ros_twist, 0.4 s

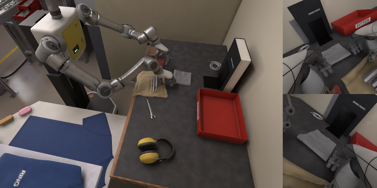R 784 -68 941, 4 6 -100, 99 10 5, 44, tips 14 21 134, 25 81 135, 6 81 135, -11 80 131. L 726 86 997, -2 -21 -98, -100 7 1, 50, tips 13 -18 134, 25 -83 135, 6 -83 135, -11 -85 131. Base. Camera 761 -887 1820, -12 61 -78, 98 19 -1

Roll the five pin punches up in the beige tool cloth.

right_twist: {linear: {x: -0.006, y: 0.000, z: -0.001}, angular: {x: 0.00, y: 0.00, z: 0.00}}
right_gripper: {position: 0.032}
right_thumb: {thumb_x: 0.004, thumb_y: 0.004, thumb_z: 0.000}
right_index: {index_x: 0.000, index_y: -0.009, index_z: 0.000}
right_middle: {middle_x: 0.000, middle_y: -0.015, middle_z: 0.001}
right_ring: {ring_x: 0.000, ring_y: -0.003, ring_z: 0.000}
left_twist: {linear: {x: 0.000, y: 0.000, z: 0.000}, angular: {x: 0.00, y: 0.00, z: 0.00}}
left_gripper: {position: 0.050}
left_thumb: {thumb_x: 0.000, thumb_y: 0.000, thumb_z: 0.000}
left_index: {index_x: 0.000, index_y: 0.000, index_z: 0.000}
left_middle: {middle_x: 0.000, middle_y: 0.000, middle_z: 0.000}
left_ring: {ring_x: 0.000, ring_y: 0.000, ring_z: 0.000}
cmd_vel: {linear: {x: 0.000, y: 0.000}, angular: {z: 0.000}}
